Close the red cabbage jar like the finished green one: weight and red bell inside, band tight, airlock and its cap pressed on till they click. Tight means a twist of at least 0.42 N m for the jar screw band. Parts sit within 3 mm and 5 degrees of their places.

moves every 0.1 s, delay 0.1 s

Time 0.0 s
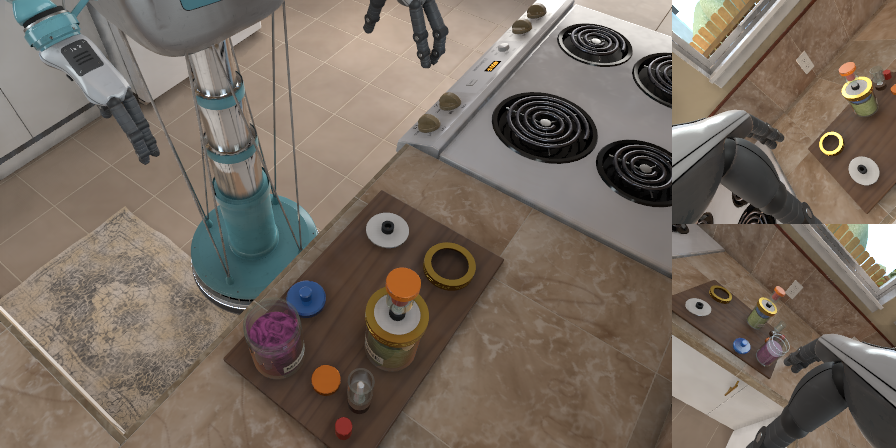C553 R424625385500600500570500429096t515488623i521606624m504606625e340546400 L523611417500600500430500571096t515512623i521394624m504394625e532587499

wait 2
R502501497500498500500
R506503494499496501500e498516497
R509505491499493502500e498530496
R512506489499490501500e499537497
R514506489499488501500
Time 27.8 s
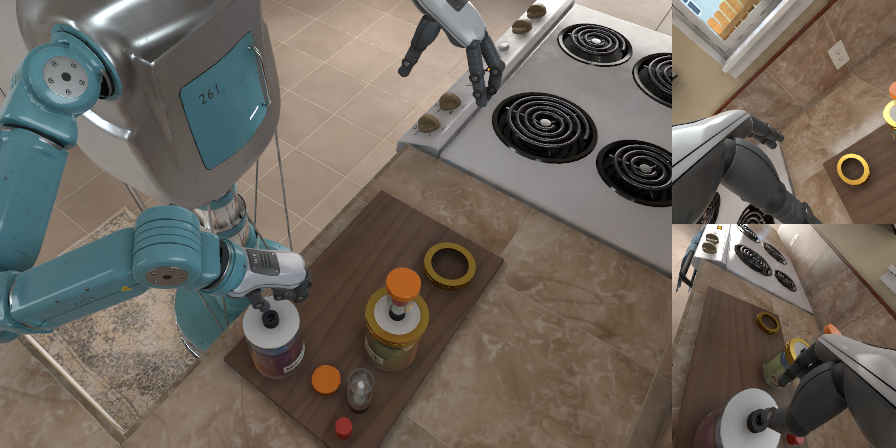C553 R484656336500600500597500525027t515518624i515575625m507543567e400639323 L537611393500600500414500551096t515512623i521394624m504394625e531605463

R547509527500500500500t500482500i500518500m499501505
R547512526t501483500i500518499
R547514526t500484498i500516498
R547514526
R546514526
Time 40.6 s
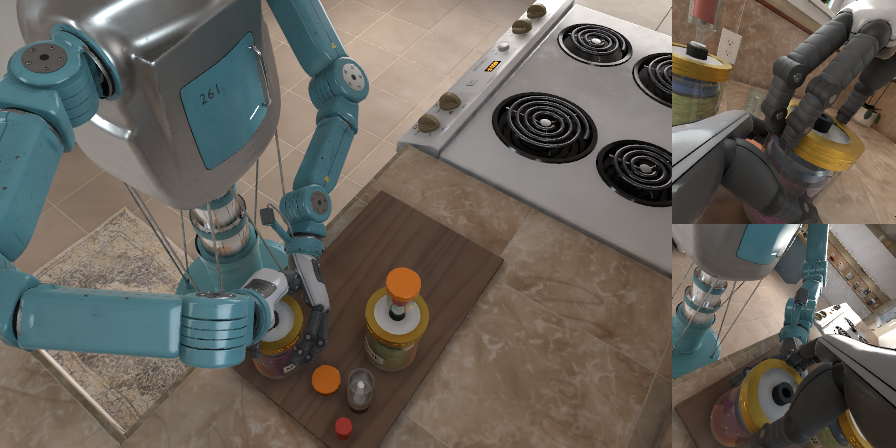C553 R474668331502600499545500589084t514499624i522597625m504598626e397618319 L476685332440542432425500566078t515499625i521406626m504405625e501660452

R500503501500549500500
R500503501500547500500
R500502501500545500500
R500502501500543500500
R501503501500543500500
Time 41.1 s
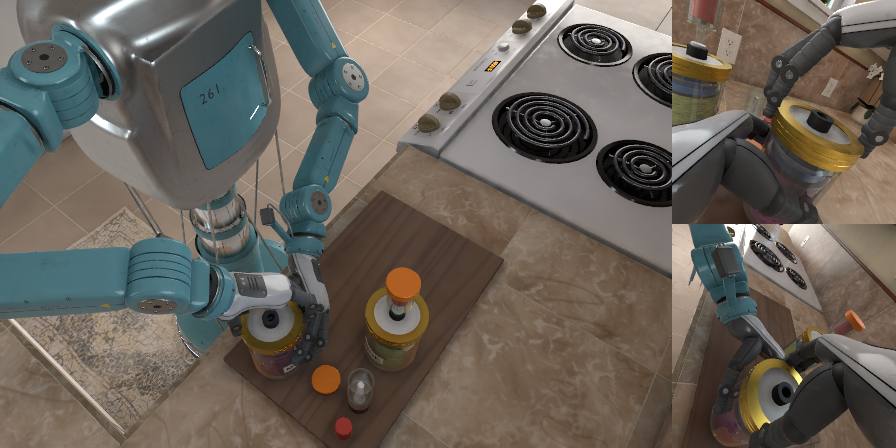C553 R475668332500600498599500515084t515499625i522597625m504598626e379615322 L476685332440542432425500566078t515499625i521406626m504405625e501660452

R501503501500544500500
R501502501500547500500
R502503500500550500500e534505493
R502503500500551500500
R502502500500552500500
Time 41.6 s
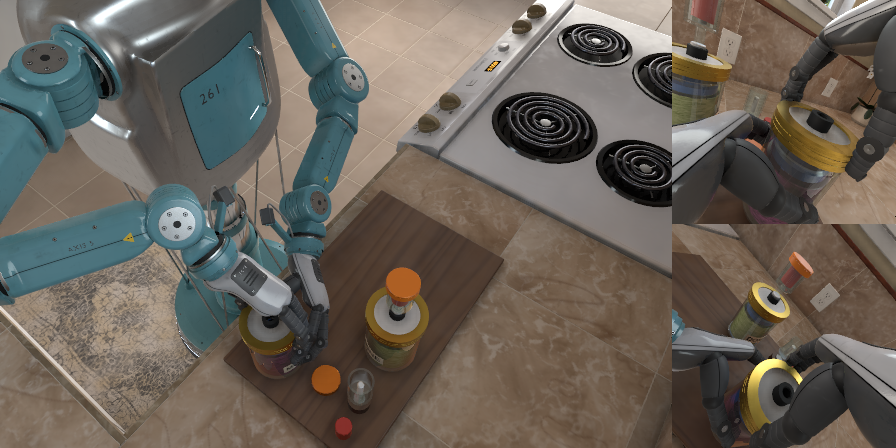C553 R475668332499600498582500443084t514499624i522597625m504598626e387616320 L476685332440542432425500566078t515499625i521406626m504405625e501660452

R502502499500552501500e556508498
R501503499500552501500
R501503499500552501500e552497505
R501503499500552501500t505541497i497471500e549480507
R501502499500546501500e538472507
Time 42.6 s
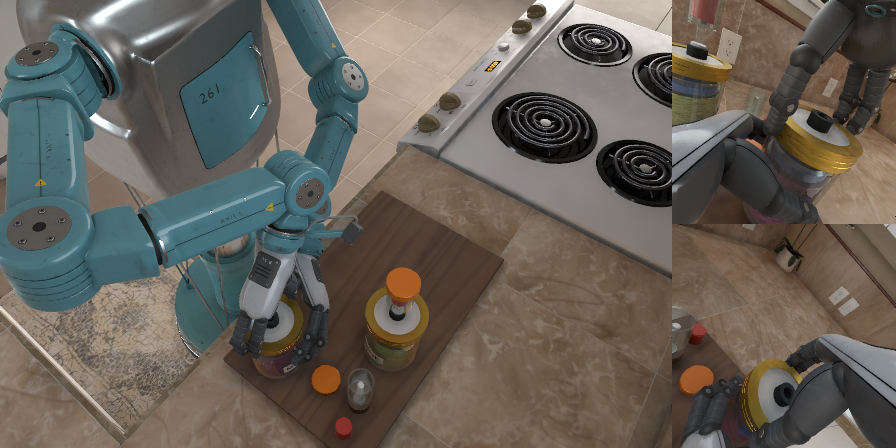C553 R476668331498600500449499414084t515499625i520597625m503598626e426609322 L476685332440542432425500566078t515499625i521406626m504405625e501659452

R500501500t502529499i499479501m502491500
R500500500t501508501i500494501m500497500e500495500
Rt500499500i500501500m500501500e502495501
R501500500t500499500i500501500m500501500
Rt500499500i499502500m500502500
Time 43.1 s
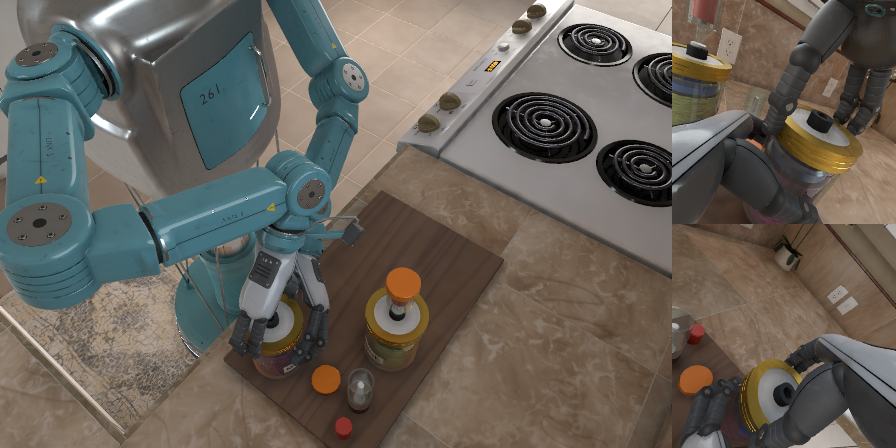C553 R476668331498600501449500414086t515497624i521599625m503598625e426608322 L476685332440542432425500566078t515499625i521406626m504405625e501660452

R500500500500498500500t500499500i500502500m500502500
R500500500500488500500t500495500i500502500m500506500
R500500501500475500500t500492499i500505499m501506500
R500500501500461500500i500504499
R499500501500451500500e463494492
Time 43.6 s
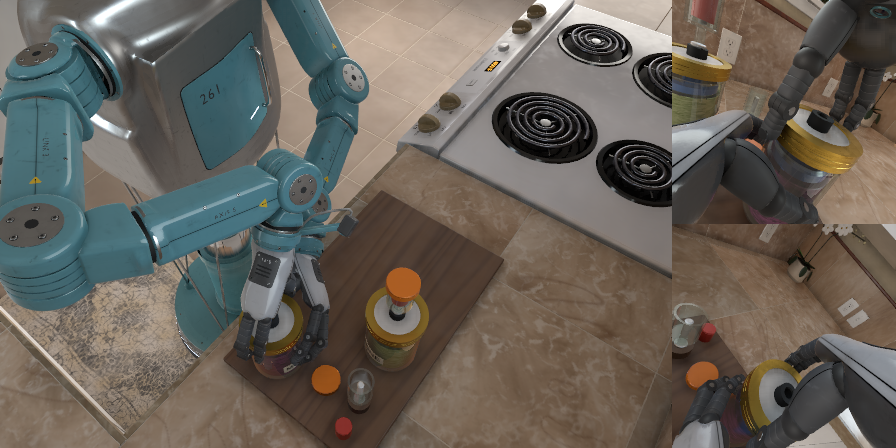C553 R476668331498600500465500406096t515491624i521603625m503605626e423608321 L476685332440542432425500566078t515499625i521406626m504405625e501660452

R498500501500447500500
R498499502501447500500
R499500501501446500500i501500500
R499500500501446499500
R498500500500449499500
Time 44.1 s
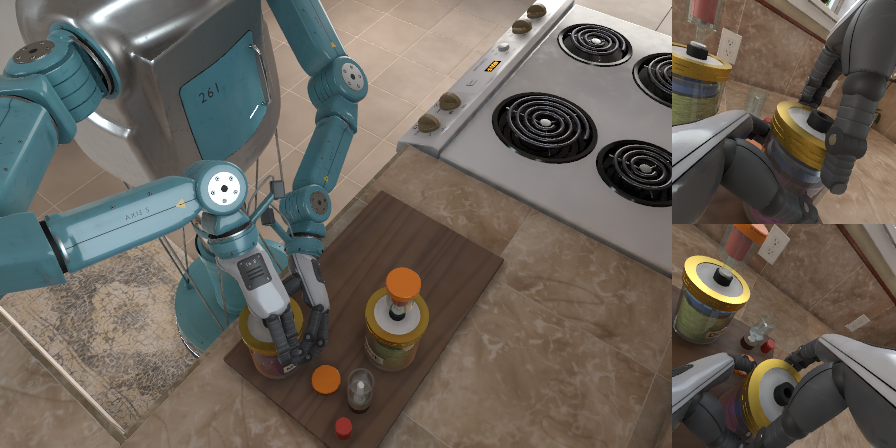C553 R476668332497600499557500418096t515488623i521606624m504606626e399607318 L476685332440542432425500566078t515499625i521406626m504405625e500659452

R498500500500452499500
R499500499501455500500
R499500499501458500500
R499500499501460499500
R499500498501460499500
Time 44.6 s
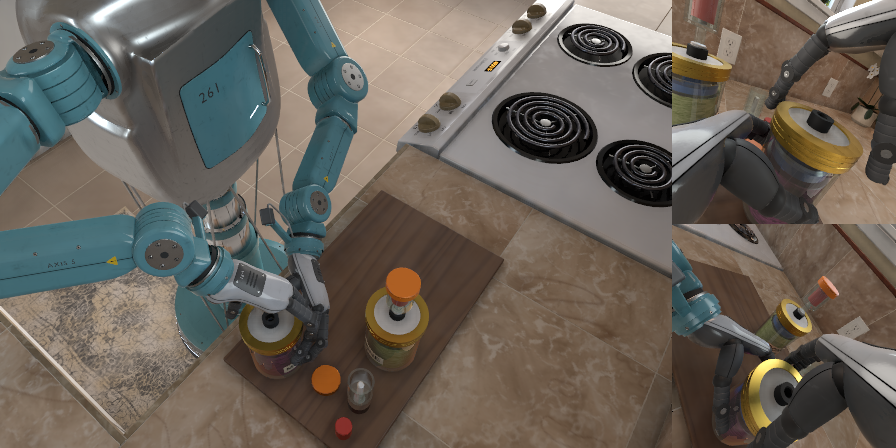C553 R475669332499600497600501498096t515488623i522606624m504606626e380610322 L476685332441542432425500566078t515499625i521406626m504405625e500659452

R500499498501460500500
R500499499500462500500e516496495
R500500500500465499500
R500499499500473499500
R500500500500486500500
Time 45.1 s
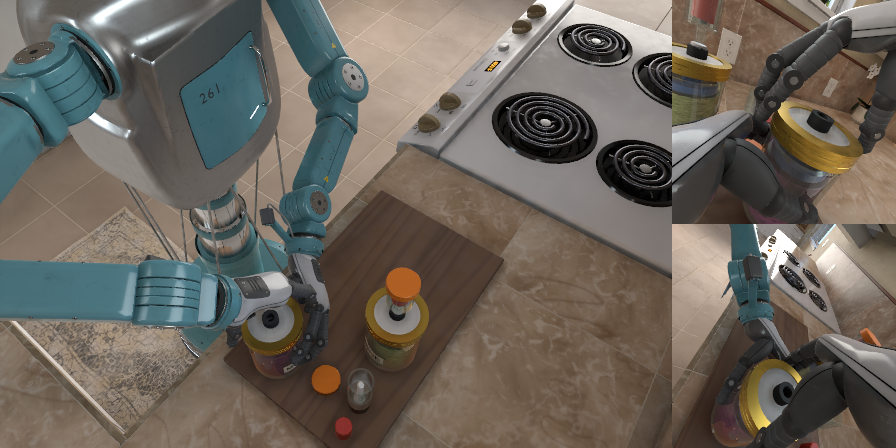C553 R474668331501600498582500557096t515488623i522606624m504606626e386610320 L476685332440542432425500566078t515499625i521406626m504405625e501660452

hold
R500500500500499500500
hold
hold
Rt500504501i500491501m500496499
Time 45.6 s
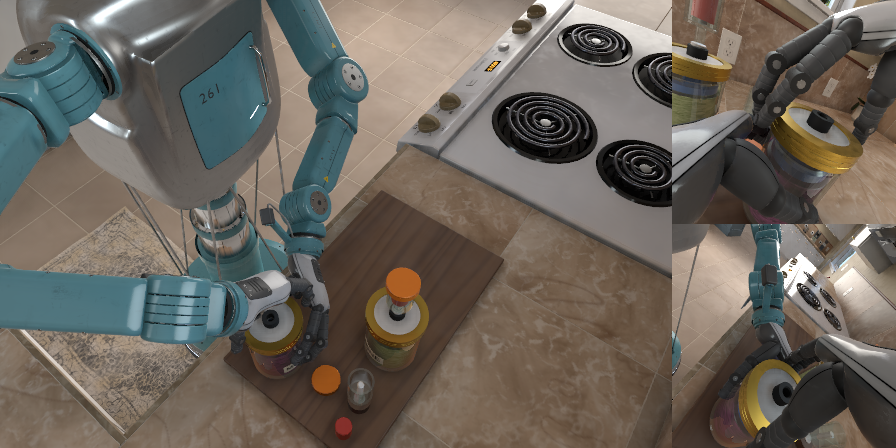C553 R475668331502600499574499567096t515488623i522606624m504606626e388610319 L476685332440542432425500566078t515499625i521406626m504405625e501659452

Rt500510502i500490502m500490500
Rt500511501i500492501m500488500
Rt500506500i500499500m500494500
Rt500502500i499497500m500499500
Rt500518503i499487502m500494501
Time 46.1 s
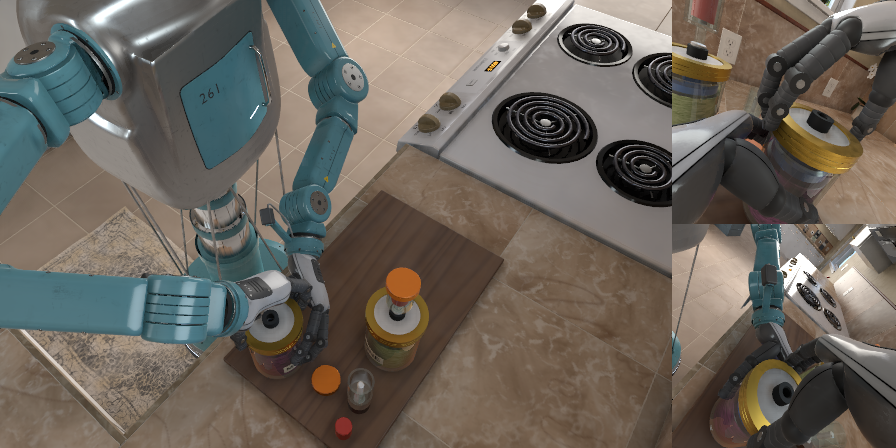C553 R475668331502600499574499567088t516495624i522598625m504598625e388610320 L476685332441542432425500566078t515499625i521406626m504405625e501659452

Rt501535501i499477501m500489500
Rt501543499i499472501m500485500
R500500500500505500500t501542498i499472500
R500501500500515500500t501542497i499471500m501485499
R500501500500526500500 Lt503461496i499526500m500513500
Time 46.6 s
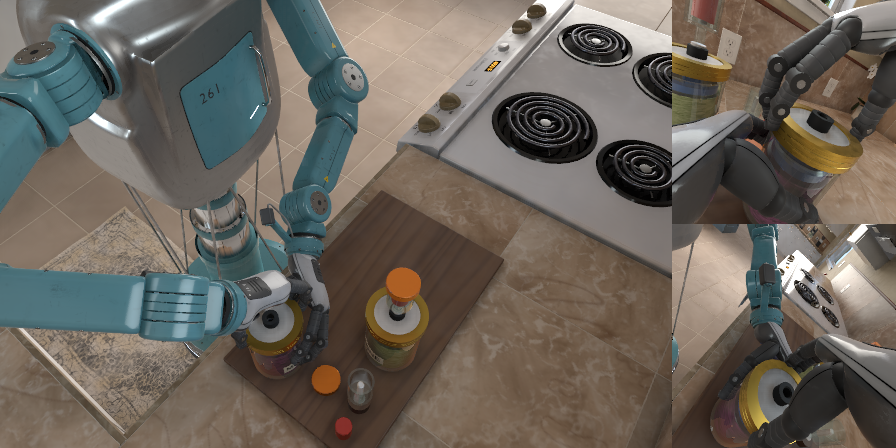C553 R474668332502600499580499560084t515498625i522596625m504597625e386610320 L476685332440542432425500566078t515499625i521406626m504405625e501659452

R500501500500534501500
R500501501500538501500
R501501501500540500500
R501501501500540500500
R501501501500541501500
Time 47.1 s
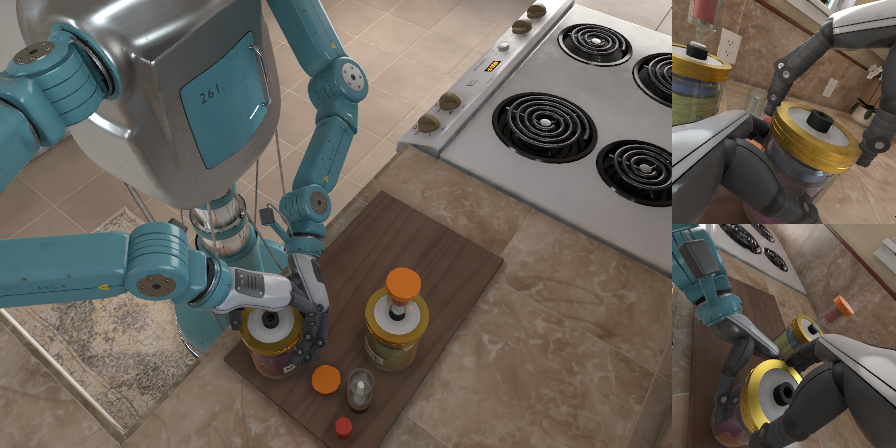C553 R475668332500600498600500503083t514498625i522596625m504597625e380611322 L476685332441542432425500566078t516499625i521406626m504405626e500660452

R501501500500544500500
R502501500500546500500
R502501499500549500500e542495493
R502501499500550501500t504540497m501484499
R501501499500544501500
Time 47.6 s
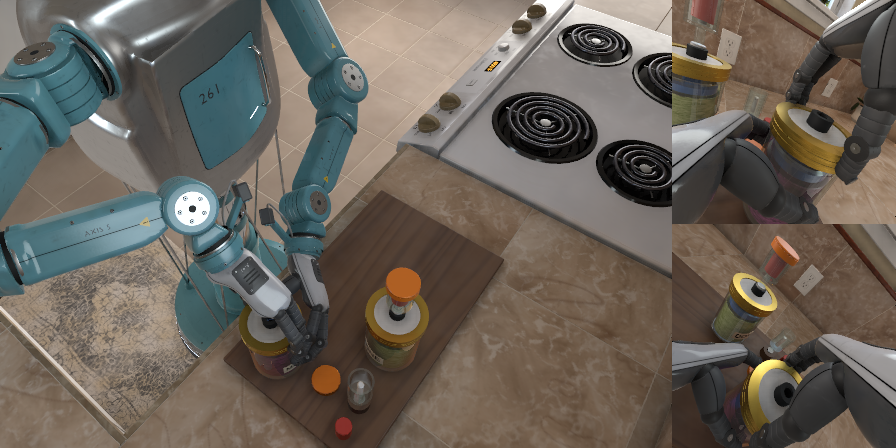C553 R475669332499600499569499428083t514498625i522596625m504598625e390610319 L476685332441542432425500566078t516499625i521406626m504405626e501660452

R501501500500535501500e539492499
R500500500500526501500
R500500500500520501500
R500500500500517501500
R500500500500516501500e519497503
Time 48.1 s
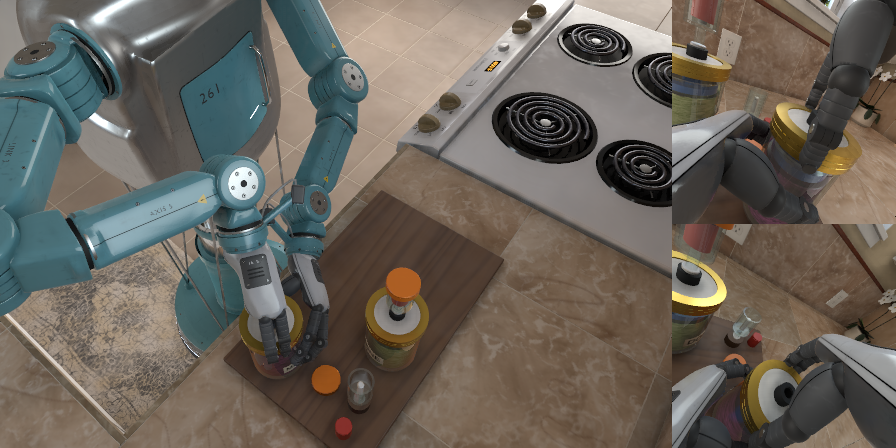C553 R476669332499600499522499403083t515498625i522596625m504597625e408607319 L476685332441542432425500566078t516499625i521406626m504405626e500659452

R500500500500516501500
R500500500500516500500
R500500500500517500500t504540498i497471500
R500501500500517500500e516495504
R500501500501517500500t507540498e516491505
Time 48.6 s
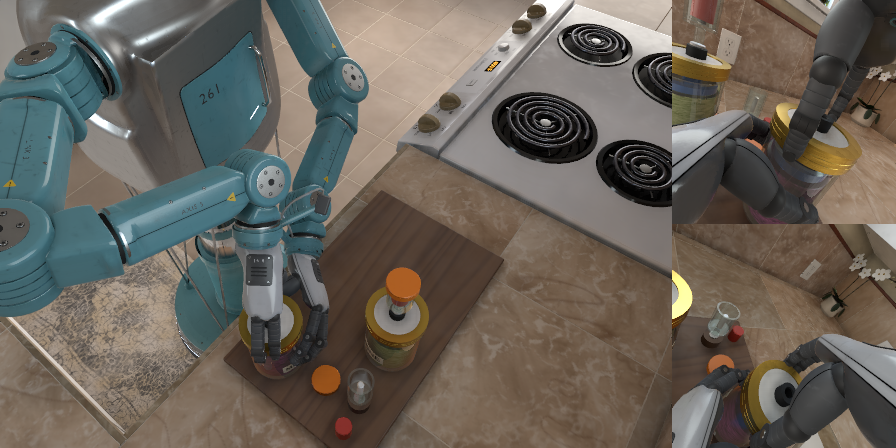C553 R476669331498600499493499400083t512499625i523596625m505598625e417607320 L476685332440542432425500566078t515499625i521406626m504405626e501660452

R500500500501517501500e514491504
R499500500500514501500t511540498e512493504
R500500500500499500500e498500499 L500500500500500500500
Rt513540498m498482500
hold
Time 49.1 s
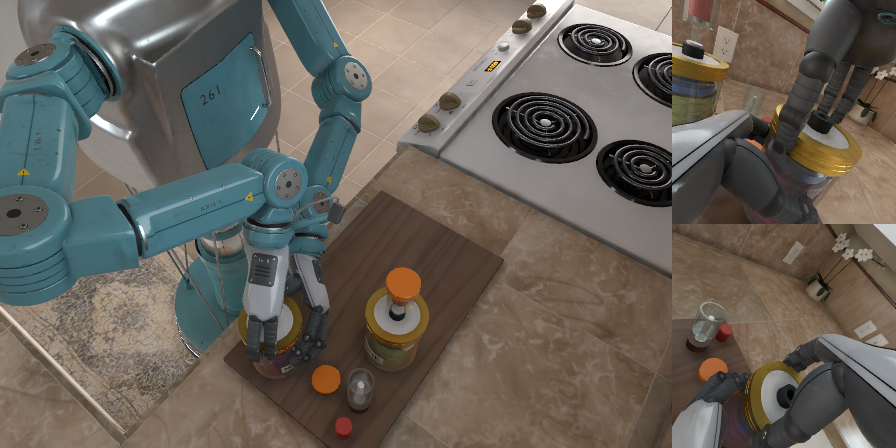C553 R476669331499600500481499402083t514499625i523595626m504598625e421604321 L475685332439542433426500568078t515499625i521407626m504406626e502659451

hold
hold
R500500500500500500500t509537498i497475500m500485499 Lt503464497i499523499m500511499
R500500500500498500500t504517501i498489501m500493500 Lt501484501i499510501m500505500
Rt499500500i501500500m500501500 Lt500501500i500499500m500499500
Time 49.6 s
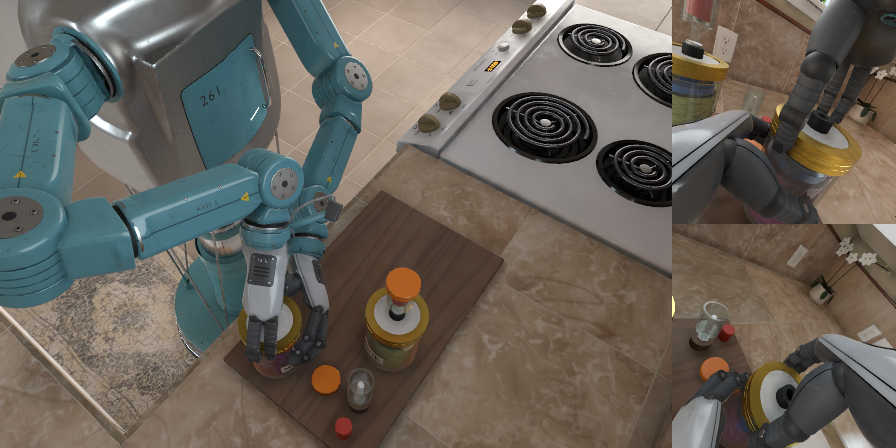C553 R476669331498600499483499401083t515498625i522595626m503597625e421604321 L475685332439542433426500568079t515500625i521407626m504406626e502659451

Rt499499500i501501500 Lt500501500
Rt499499500i500502500m500502500 Lt500501500i500499500m500498500
R500499501t500499500i500502500m500502500 L501499501t500501500i500498500m500498500
R500495500t500497500i500503500m500504500 L505496506t500503500i500497500m500496500
R500490500t501493499i499508499m501506500 L510493512t501509499i500492499m500491500
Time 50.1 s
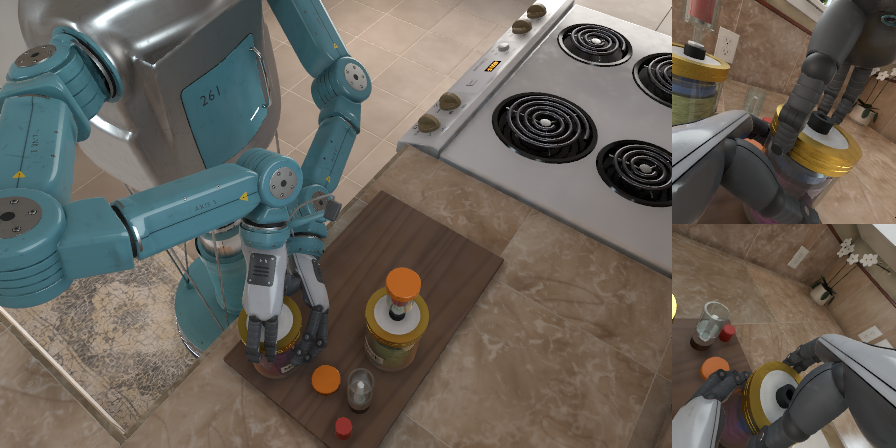C553 R476668331499600500483499401091t514494624i522599625m503601625e420604321 L476684333439542433426500567086t515503625i521403626m504402626e503660452

R500487500i499506499 L514490517i500492499
R500488500i499504499e498489501 L517488519e512499510
R500492500 L516489518t500502499m500498499e520493517
Rt500499500 L512491515
L507496509i500498499
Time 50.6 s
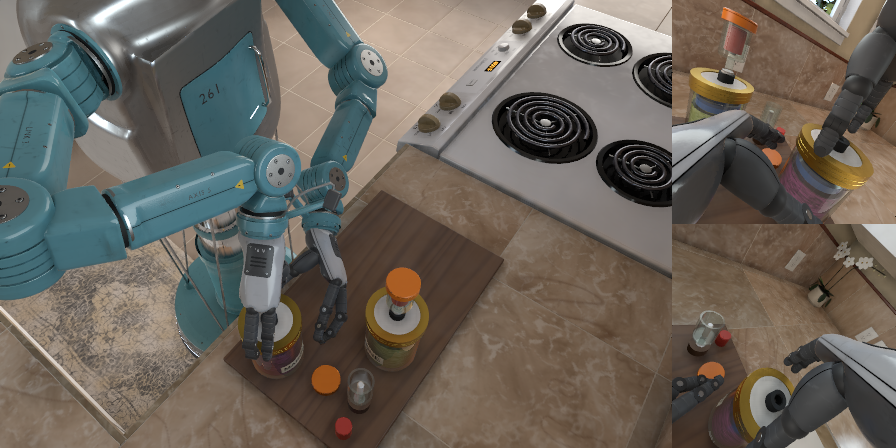C553 R476663331498600500483499401096t515488623i521606624m504606625e420601321 L484679342440542432425500566096t515511623i521397625m504394625e512658461

Lt500501500
L500500500
hold
hold
R504492498500494500500t500504501i500493501m500497500 L503500507
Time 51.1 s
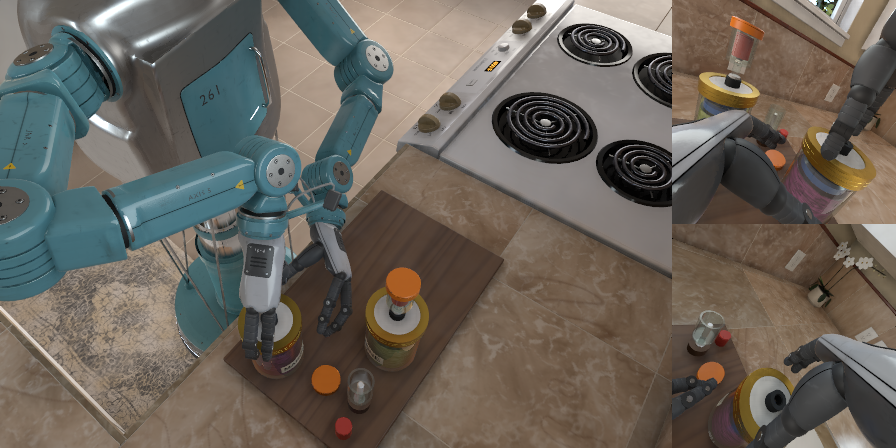C553 R476663331498600500483499401096t515488623i521606624m504606625e420601321 L485679343440542432425500567096t515512623i521399626m504394625e513657462

R510485494500486500500t500510501i500488501m500492500 L505500515
R524487486500478500500t500513501i500485501m500488500e491491499 L508500526
R537494477501472499500t500512501i500488500m500488500 L511500535
R544500472501468499500i500488500m500488500 L513500539
R546505471500467499500i500490500m500488500 L513500537e514498537
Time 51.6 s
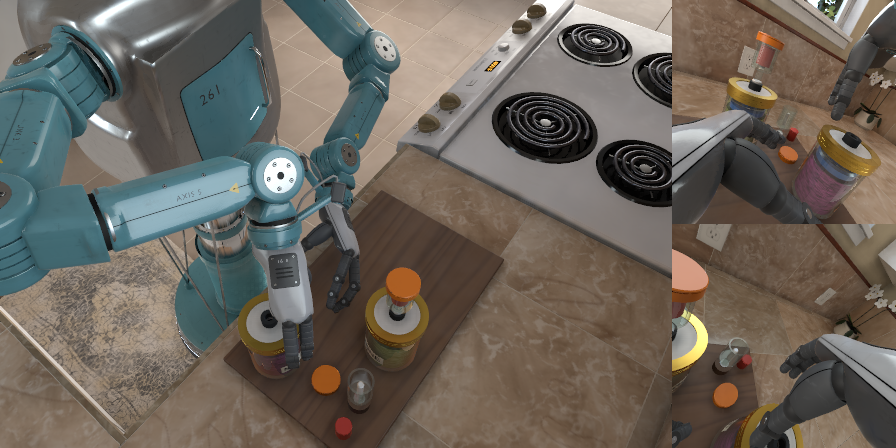C553 R491659322499600500525501403070t515504627i521587625m504591625e417599321 L489679357440542432425500566096t515512623i521399626m504394625e519659476

R545511472500467499500t500501498i500495500m500489500 L510500529e511496529
R540516475500469499500t500506499i500497500m500495500 L507500520e507497519
R526520483500475499500t500509500m500497500 L503501510e504499510
R512521492500482498500t500502500i500496500m500498500
R503514498500491498500t501513499i499489499m500493499
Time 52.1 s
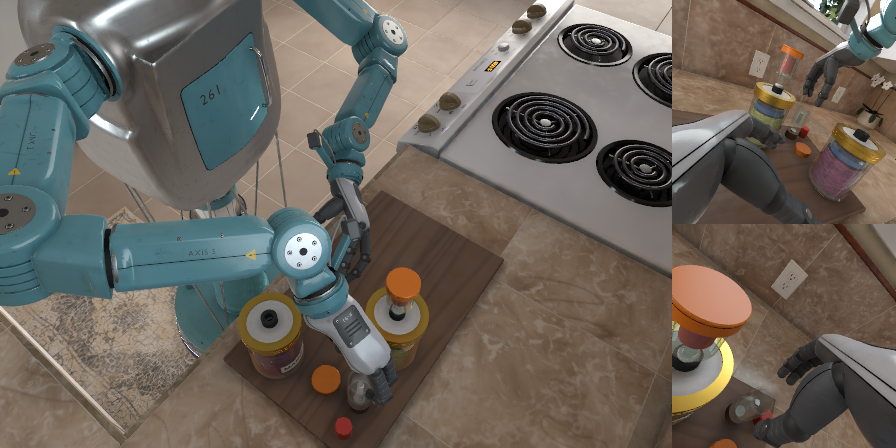C553 R507667312499600500568501427055t515510625i521580625m504581625e419604320 L493679367440542432425500567096t515512623i521399626m504394625e523658485

R500505499500497499500t500503500i499500500m500499500
R501501500t500509499i500497499m500498499
Rt500497500i500506500m500503500
R500502500
R500508500t500496500
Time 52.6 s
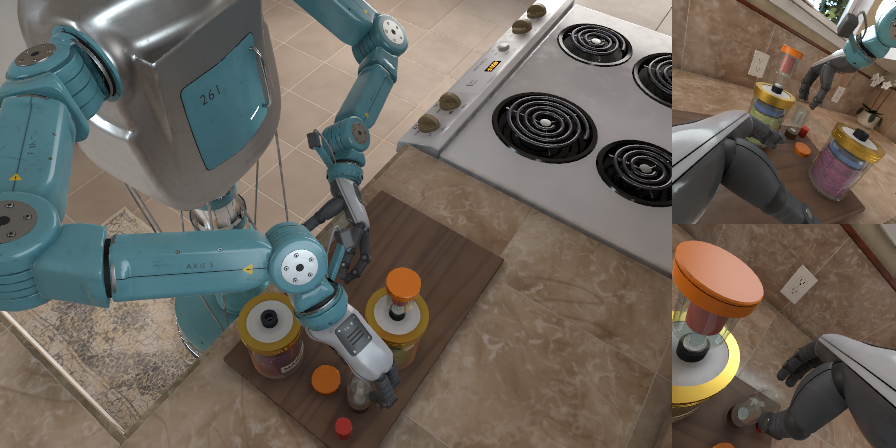C553 R508668311500600500570500429049t515515624i521579625m504580625e419605320 L493679367440542432425500567096t515512623i521399626m504394625e523658485

R500515501
R500519501
R500518500
R500514500
R500508500e504499501
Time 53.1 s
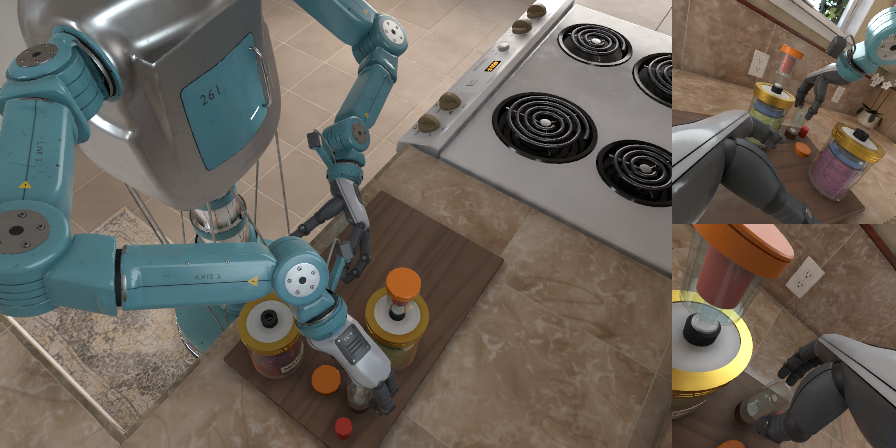C553 R508677312500600500570500428052t515513624i521580625m504580625e420609320 L493679366440542432425500567096t515512623i521399626m504394625e523658485

R500504500e503497501
Re500500500
hold
R500500500
hold
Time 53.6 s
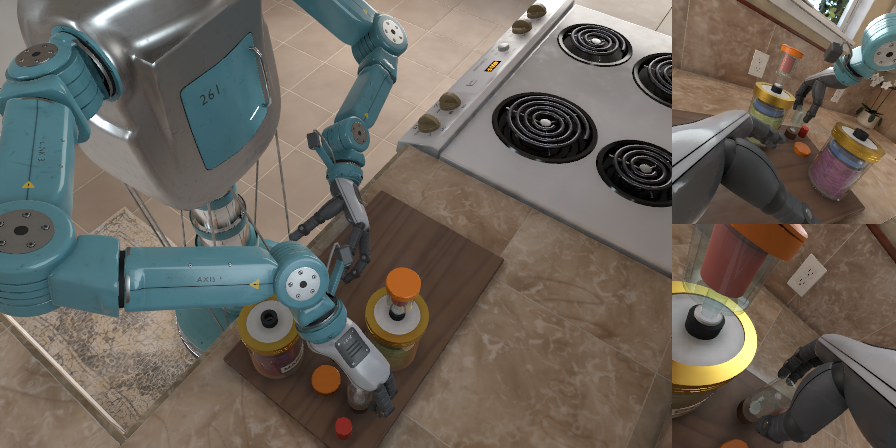C553 R508678312500600500570500428052t515513624i521580625m504580625e420609320 L493679366440542432425500567096t515512623i521399626m504394625e523658485

hold
Rt500506500i500495500m500496500
hold
Rm500496500
Rt500504500i500496500m500496500
Rt500504500i500496500m500496500
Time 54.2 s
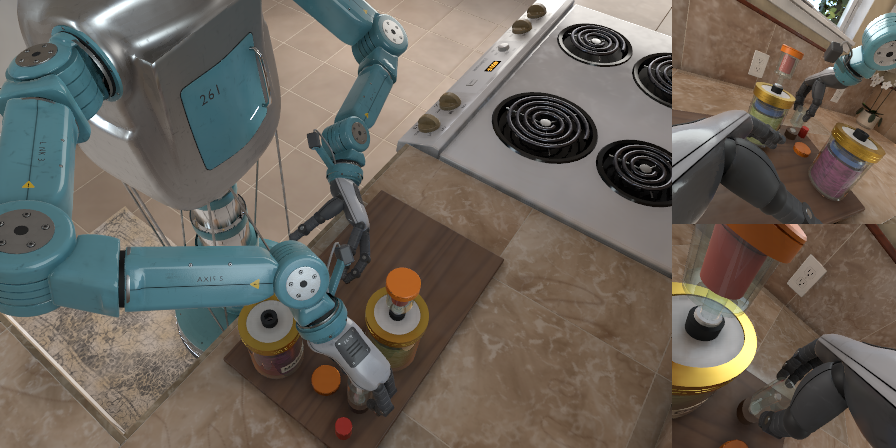C553 R508678312500600500570500428041t515519624i521575625m504576625e420608320 L493679367440542432425500567096t515512623i521399626m504394625e523658485

Rm500496500
Rt500504500i500496500m500496500
Rt500504500i501496500m500496500
Rm500496500
Rt500501500i500501500m500501500
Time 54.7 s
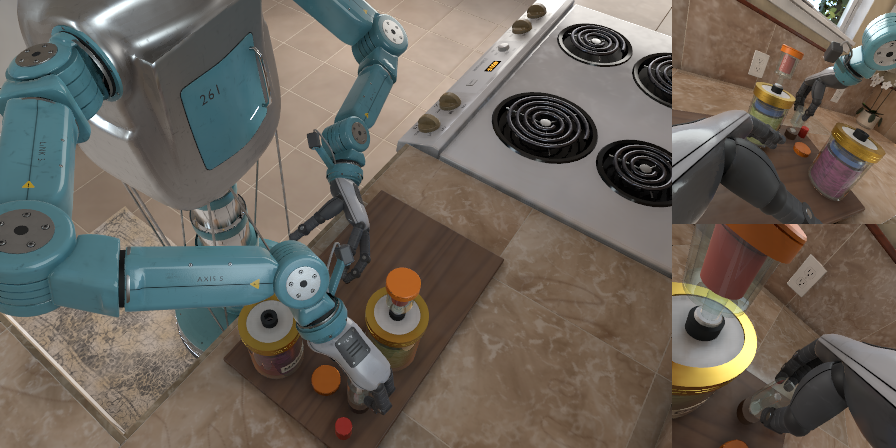C553 R508678312500600500570500428033t516522625i521570625m504571625e420608320 L493679367440542432425500567096t515512623i521399626m504394625e523658485

Rt501515496i499492498m500497499
Rt502529491i499483495m500492497
Rt504537485i499476492m500487495
Rt503535486
R500495500i499475491m501485495
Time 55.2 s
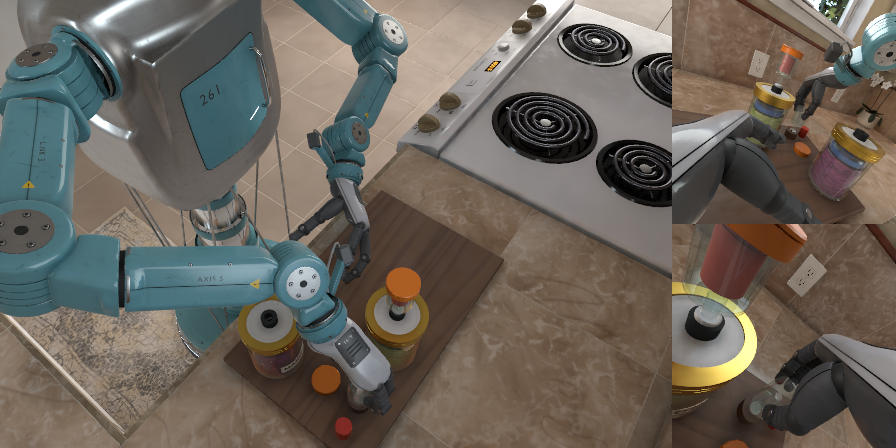C553 R508678312500600500570500428029t516526624i521570625m504571625e420609320 L493679367440542432425500567096t515512623i521399626m504394625e523658485

R500486500
R499473501500496500500
R498461502500489500500
R493454504500484500500
R486452508500481500500e473483498 Le500500501
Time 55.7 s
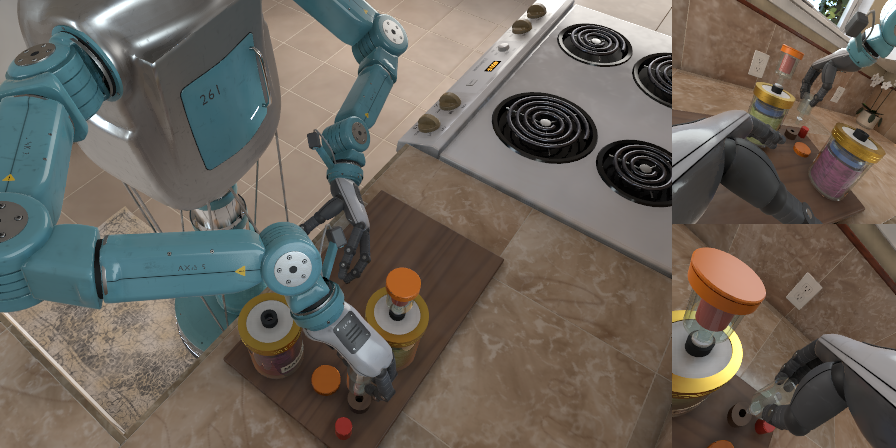C553 R506662313500600500579500439029t515526624i521569625m504570625e414603320 L493679367440542432425500567096t515512623i521399626m504394625e523658485

R476457513500480500500e467487498
R467466519500480500500e460495498
R461473523501480501500e459499500
R459476524501480501500
R460479524501480501500
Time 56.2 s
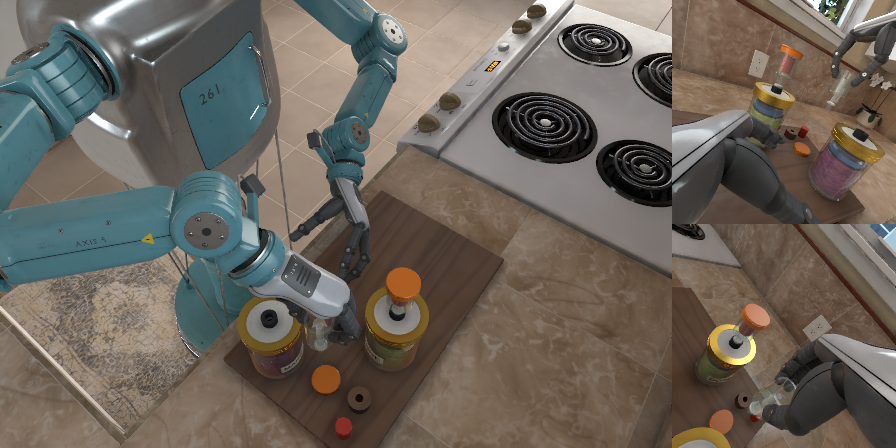C553 R489644323500600500596500472029t515526624i521569625m504570625e394600320 L493679367440542432425500567096t515512623i521399626m504394625e523658485

R460482524501480500500
R467492520500483500500
R479505512500488501500
R490510506501493501500
R497507502501497501500
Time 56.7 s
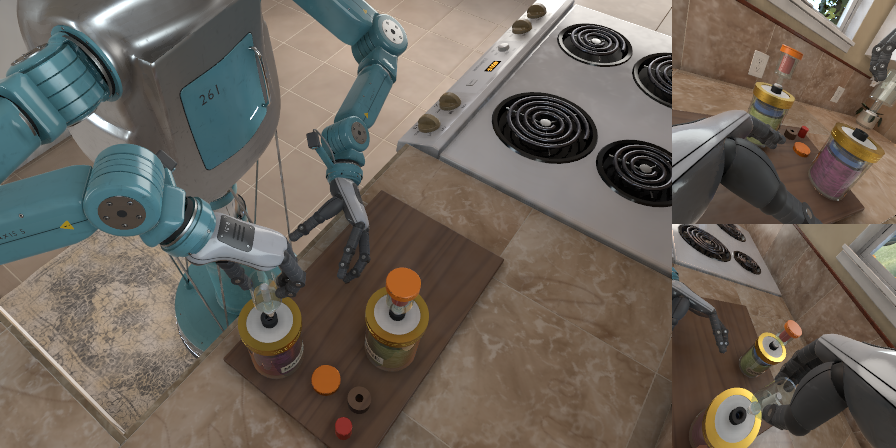C553 R475641331500600499600500497029t515526624i521569625m504570625e381605322 L493679367440542432425500567096t515512623i521399626m504394625e523658485

hold
hold
Rt504536485m500486495
R499503500
R498509502
R498514502
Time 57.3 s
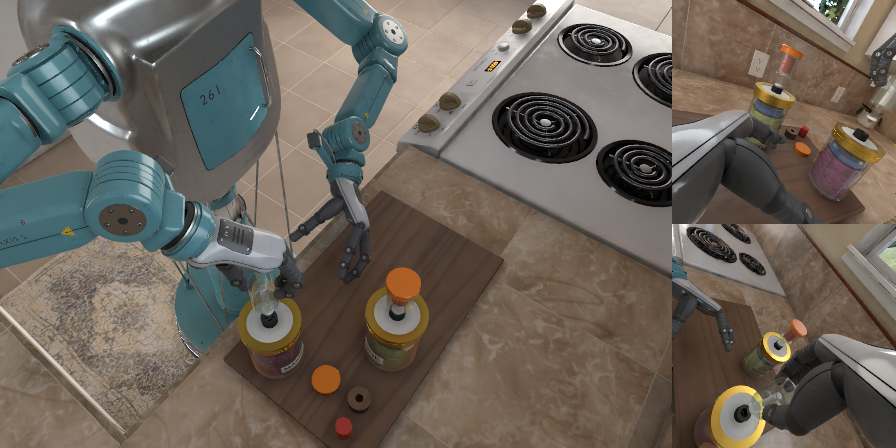C553 R475642332500600500600500498029t516526624i521569625m504570625e380605322 L493679367440542432425500567096t515512623i521399626m504394625e523658485

R499516501
R500515500
R500512500
R500510500
R500512500500500500500
